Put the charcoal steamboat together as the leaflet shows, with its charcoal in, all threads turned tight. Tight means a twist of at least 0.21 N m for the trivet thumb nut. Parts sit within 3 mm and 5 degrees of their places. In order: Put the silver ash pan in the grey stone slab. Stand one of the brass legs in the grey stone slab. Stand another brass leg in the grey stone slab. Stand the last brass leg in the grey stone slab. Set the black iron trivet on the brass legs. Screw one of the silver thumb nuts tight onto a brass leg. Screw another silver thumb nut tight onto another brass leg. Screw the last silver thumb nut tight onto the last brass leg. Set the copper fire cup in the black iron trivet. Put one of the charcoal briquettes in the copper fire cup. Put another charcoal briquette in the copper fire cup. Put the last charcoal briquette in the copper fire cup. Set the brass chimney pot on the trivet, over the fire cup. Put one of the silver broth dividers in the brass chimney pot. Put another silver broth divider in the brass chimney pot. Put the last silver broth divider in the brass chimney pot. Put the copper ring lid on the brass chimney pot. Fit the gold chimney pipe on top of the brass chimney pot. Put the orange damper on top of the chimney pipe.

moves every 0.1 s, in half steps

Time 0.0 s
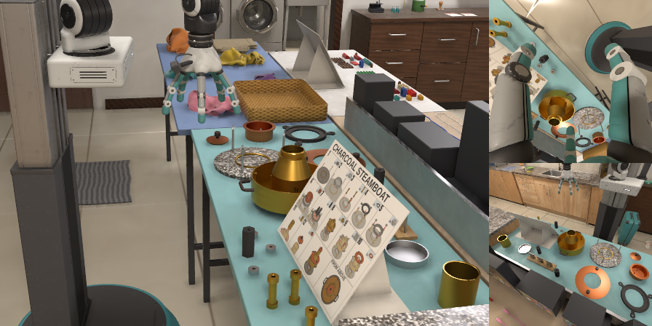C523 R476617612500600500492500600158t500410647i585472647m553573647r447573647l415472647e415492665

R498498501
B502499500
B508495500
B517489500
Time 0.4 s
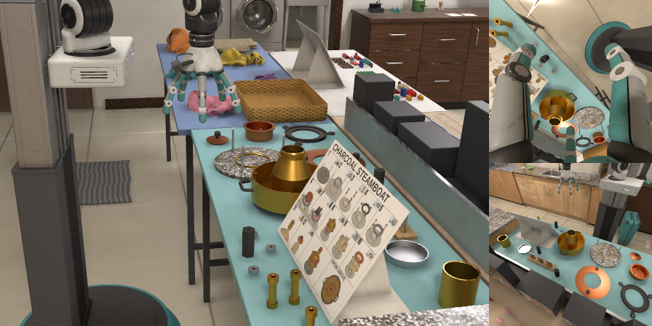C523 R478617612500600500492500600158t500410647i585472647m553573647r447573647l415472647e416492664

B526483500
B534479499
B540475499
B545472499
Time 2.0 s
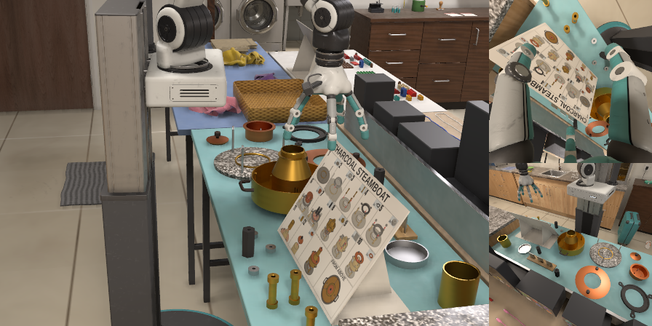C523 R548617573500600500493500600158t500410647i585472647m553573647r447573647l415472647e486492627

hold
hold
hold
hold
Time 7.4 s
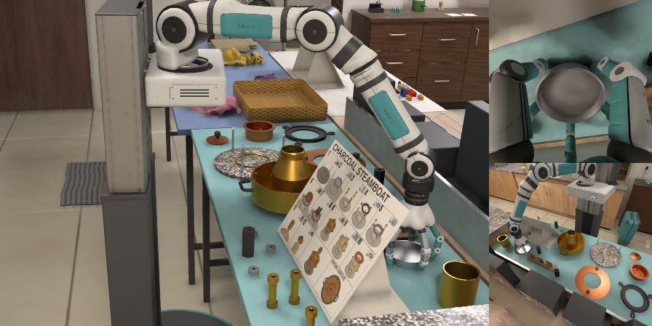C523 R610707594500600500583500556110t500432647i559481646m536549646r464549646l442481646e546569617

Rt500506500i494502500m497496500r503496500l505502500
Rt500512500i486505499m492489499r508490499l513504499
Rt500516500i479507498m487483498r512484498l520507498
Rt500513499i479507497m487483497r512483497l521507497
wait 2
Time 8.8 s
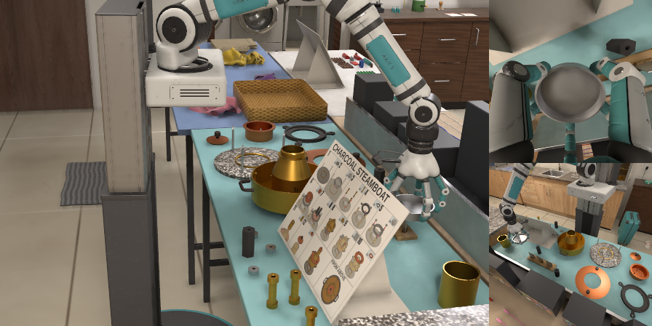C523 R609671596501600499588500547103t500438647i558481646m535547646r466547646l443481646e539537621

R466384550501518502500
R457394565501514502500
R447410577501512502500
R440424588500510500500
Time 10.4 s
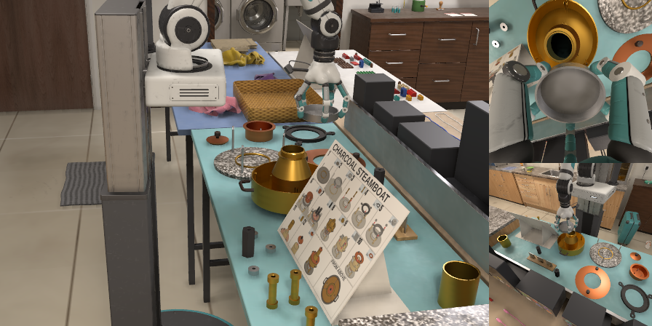C523 R556640676500600499592501540103t500438647i558481646m535547646r466547646l443481646e499495659

R428528606502486499500
R429532604502486499500
R429536604501486502500
R430540601501486502500
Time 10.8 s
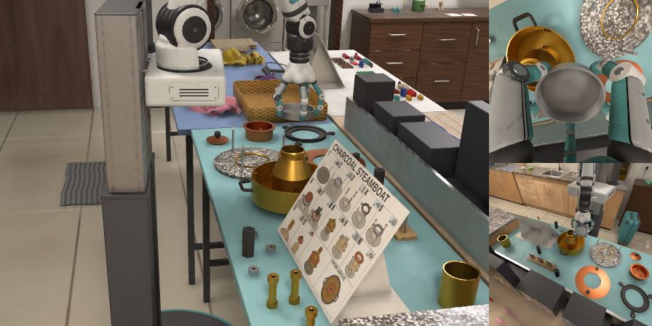C523 R543646696500600498588500548103t500438647i558481646m535547646r466547646l443481646e497497671

R433546602503486501500
R432550600503486501500
R433556598503488501500
R436564594503490501500
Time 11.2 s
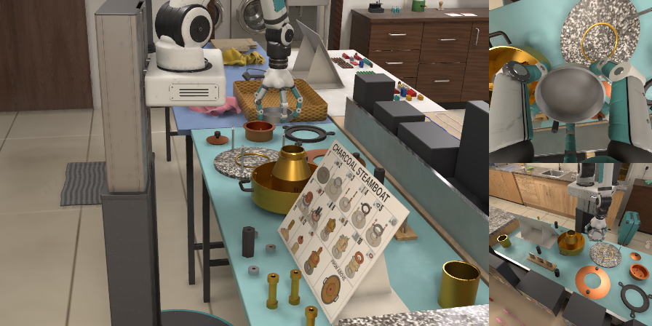C523 R527658720500600498582501557103t500438647i558481646m535547646r466547646l443481646e497503687

R439572591
R443582585
R451594571
R462604556502504499500
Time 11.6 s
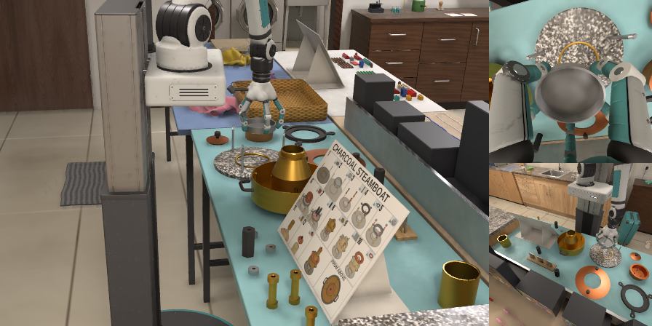C523 R515675738500600498581501559103t500438647i558481646m535547646r466547646l443481646e496517706

R475602536
R487592516503502501500
R495568504
R500544500
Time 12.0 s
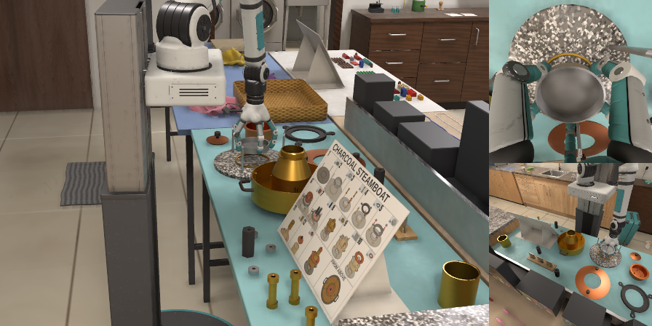C523 R512694743499600499582501557103t500438647i558481646m535547646r466547646l443481646e499533717

R499522498
hold
Ri480508498r513485497l520508497
hold
hold
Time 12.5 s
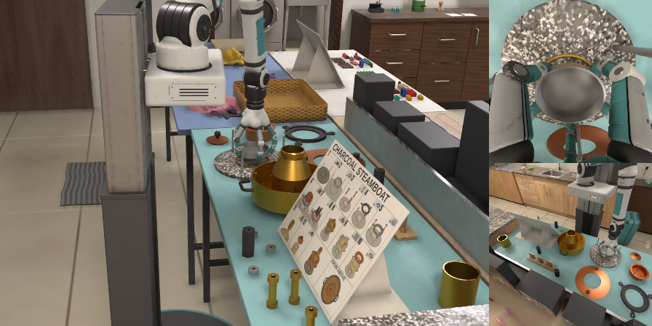C523 R512697743500600499582501557103t500439647i558481646m535547646r466547646l443482646e499536719

hold
hold
R501498497
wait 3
R496512491498500501500
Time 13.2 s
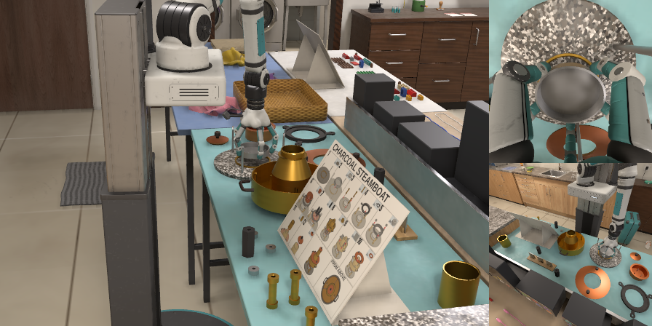C523 R512697743500600499582501557103t500439647i558481646m535547646r466547646l443482646e500536718

R495528487497500503500
R496534489497500503500
R498530494
R497518497
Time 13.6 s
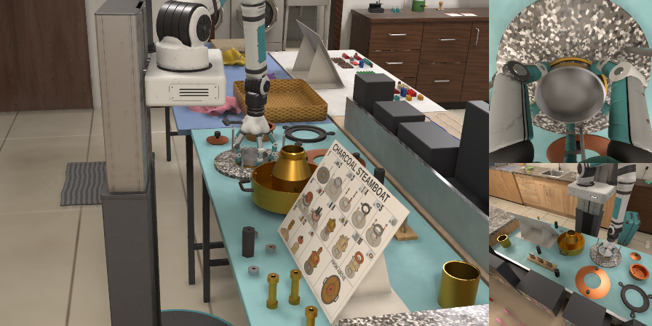C523 R511703741498600498582503557103t500438647i558480646m535547646r466547646l443481646e501542720

R497512497i480507498m488485498r511484498l520507498
hold
hold
hold
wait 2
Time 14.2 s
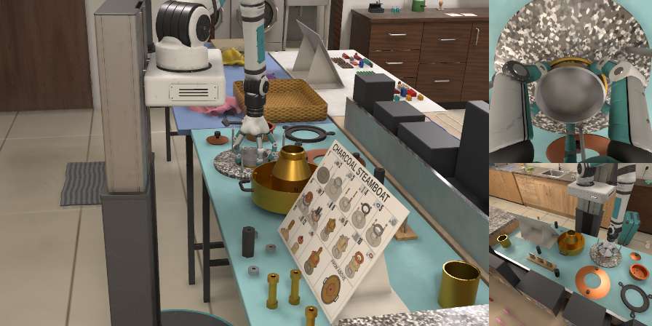C523 R511703742499600499582501557103t500438647i558481646m535547646r466547646l443481646e501542721

hold
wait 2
R499502496498500501500
R499494496500500500500
R499494498
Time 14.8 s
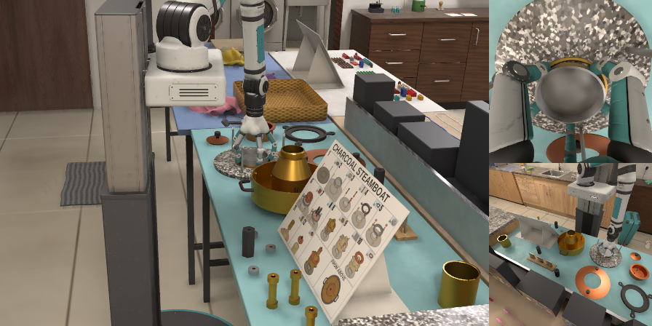C523 R511703741499600499582501557103t500438647i558481646m535547646r466547646l443481646e501541720

R500494500
R500498500
R500502500
R499506498
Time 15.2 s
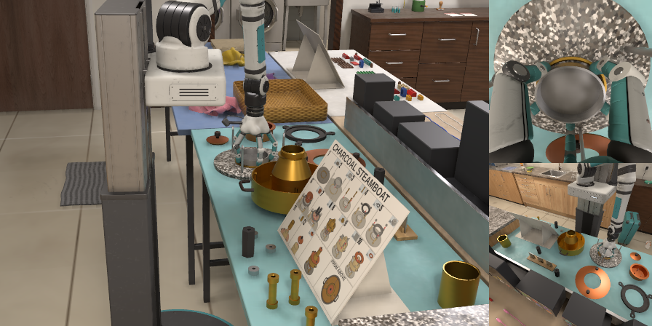C523 R511703742499600499582501557103t500438647i558481646m535547646r466547646l443481646e501541720

R499506498
R497506497
hold
hold
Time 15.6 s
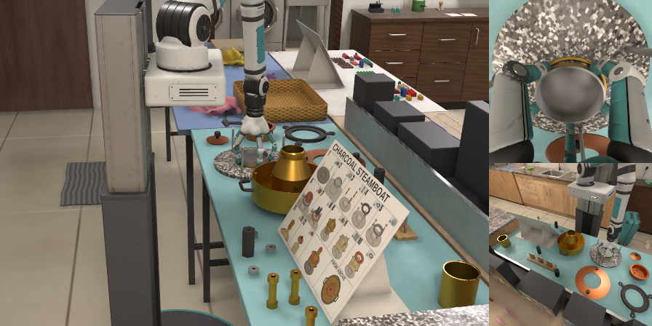C523 R511703742499600500582500557103t500438647i557481646m534547646r465547646l443481646e501542720

R497502499
R497498499
hold
R497498499
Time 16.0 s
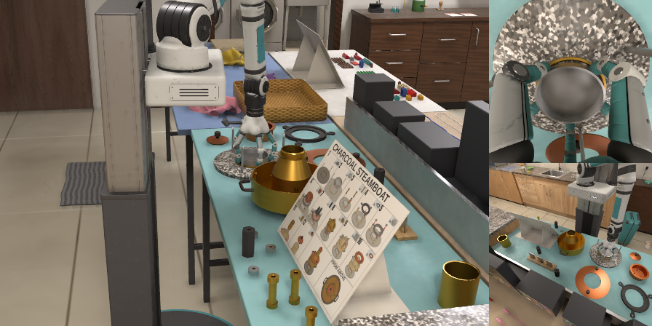C523 R511703742499600499582501557103t500438647i557481646m534547646r465547646l443481646e501541720

hold
R497498499
hold
Rm489483498r513485497
R499500498500500500500t500509500i485505499m492487499r510488499l515506499
R499498498t500503500i495502500m497496500r503496500l505502500
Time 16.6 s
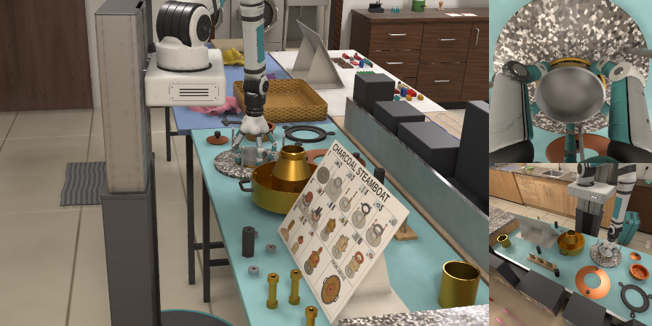C523 R511703742499600499582501557103t500438647i558481646m535547646r466547646l443481647e500541721

Rt500499500i501500500m500501500r499500500l499500500
Rr499500500
Rt500499500m500501500r499500500l499500500
Rt500499500i501500500r500501500
Rt500497500i503499500m502502500r499502500l498499500
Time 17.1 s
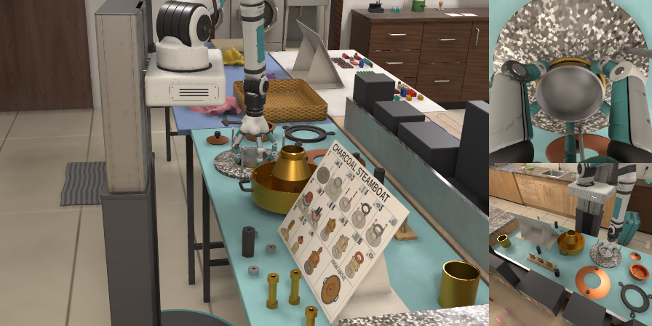C523 R511703742499600499582501557108t500436647i560480646m535549646r464549646l441480647e500541721

Rt500494500i506498500m505507500r495507500l494498500
Rt500495500m505506500r496507500
Rt500498500i503499500m503504500r497505500l496499500
R499494498t500506500i498501500m498497500r502498500l502501500
